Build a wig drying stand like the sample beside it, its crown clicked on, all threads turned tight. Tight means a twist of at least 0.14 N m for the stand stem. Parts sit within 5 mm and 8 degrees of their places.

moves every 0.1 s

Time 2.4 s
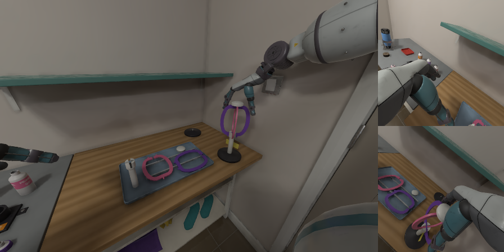C524 R562546401500600500432500574119t521487652i530630654m506630654e632463287 L411545306519568571598488486119t521514652i530370654m506370654e356550185 E457525

hold
E509502
E530508
E563516
E597524
E627531
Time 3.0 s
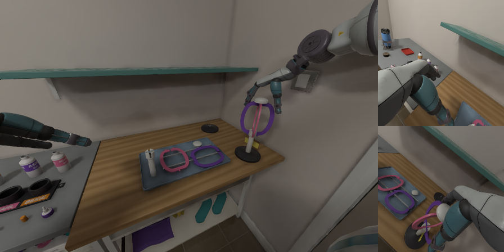C527 R594545386500600500448500585119t521487652i530630654m506630654e641462261 L427544322532568566594488467119t521514652i530370654m506370654e351549214 E468527

E647536
E655539
E650538
E632533
E603526
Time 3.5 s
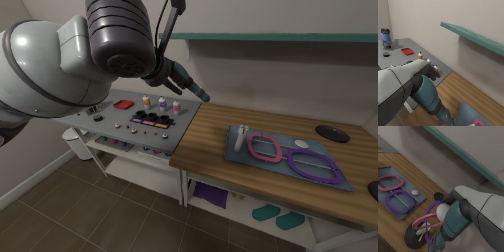C538 R678541281500600500520500598119t521487652i530630654m506630654e626458158 L511540348569568527546488412119t521514652i530370654m506370654e382545321 E511538

E566516
hold
hold
hold
hold
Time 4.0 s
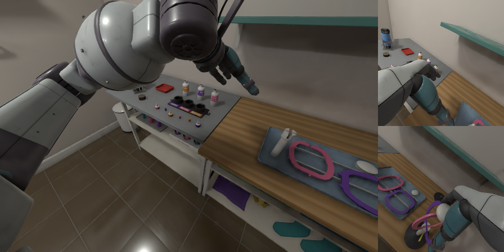C541 R685540240500600500542500591119t521487652i530630654m506630654e606457132 L538539343573568510525488404119t521514652i530370654m506370654e406544346 E524541

hold
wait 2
R500499500e498496502 L500501500
R500496500e495489506
R500493500e493482509 Le498497498
R500490499e493479510 Le497496497
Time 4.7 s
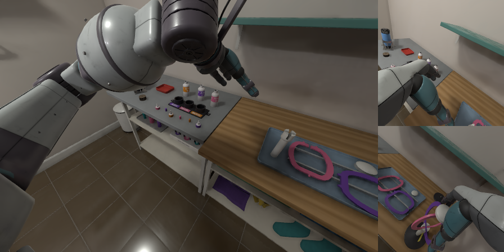C541 R685539240500600500542500591119t521487652i530630654m506630654e605454134 L538540343573568511525488404119t521514652i530370654m506370654e406545346 E524541

R499488499e494477509 Le496495496
R500486499e494476509 Le495493496
R500484500e494474509 L500501500e494492495
R500482500e495473509 Le494492495
R500480500e495472509 Le494490494
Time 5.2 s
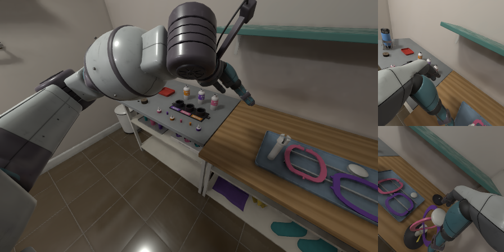C541 R686539242500600500542500591119t521487652i530630654m506630654e603450141 L539549345573568510525488404119t521514652i530370654m506370654e404550346 E524541

R500478500e495471508 Le494490494
R500478500e495471508 Le493489494
R500477500e495471508 Le494489494
R500477499e495472508 Le494489494
R500477500e495472507 Le494489494
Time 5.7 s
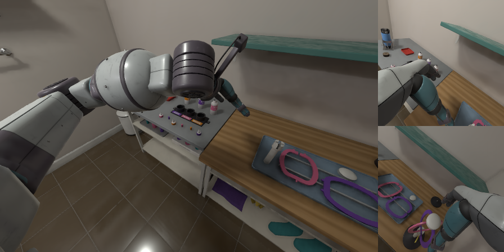C541 R687539244500600500542500591119t521487652i530630654m506630654e601447147 L540560348573568510525488404119t521514652i530370654m506370654e402555346 E524541

R501477500e497474505 L499501500e494488494
R501478500e499476503 Le494487494
R500479500e500478500 Le495487494
R500482500e500479500 Le495487494
R500484500e501481500 L500500499e496488495
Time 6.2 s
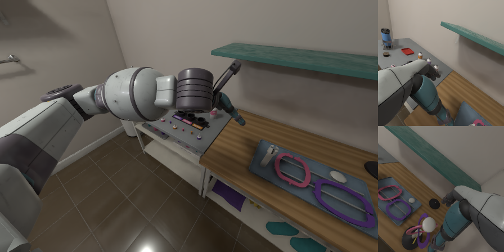C541 R688539247500600500542500591119t521487652i530630654m506630654e602446151 L541572351573568510525488404119t521514652i530370654m506370654e401560345 E524541

R500486500e500483500 Le497490495
R500488501e500486500 L500499500e498492496
R500491500e500489501 Le498494497
R500494500e500493501
R500496500e500495501
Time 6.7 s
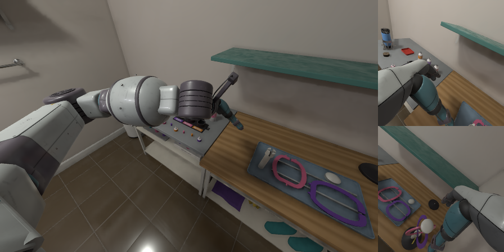C541 R689541249500600500542500591119t521487652i530630654m506630654e603446153 L542578352573568510525488404119t521514652i530370654m506370654e400563345 E524541

Re500498501
hold
R500500500
hold
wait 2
B499504498
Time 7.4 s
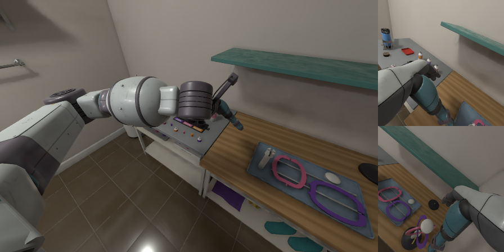C541 R689541249500600500542500591119t521487652i530630654m506630654e603446154 L542578352573568510525488404119t521514652i530370654m506370654e400563345 E524541

B496510494
B494519489
B491526485
B490531482
B489534481
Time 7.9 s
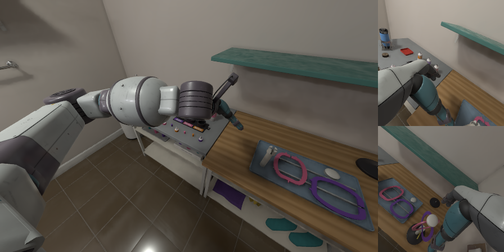C541 R689541249500600500542500591119t521487652i530630654m506630654e603446154 L542578352573568510525488404119t521514652i530370654m506370654e400563345 E524541

B489534481
B489532482
L501500500 B491527484
B493521488
B496513492
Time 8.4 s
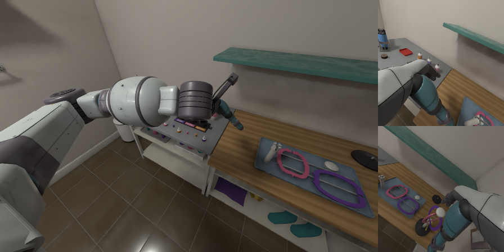C541 R689541249500600500542500591119t521487652i530630654m506630654e604446154 L542577352573567510525488404119t521514652i530370654m506370654e401563345 E524541

hold
hold
hold
hold
hold
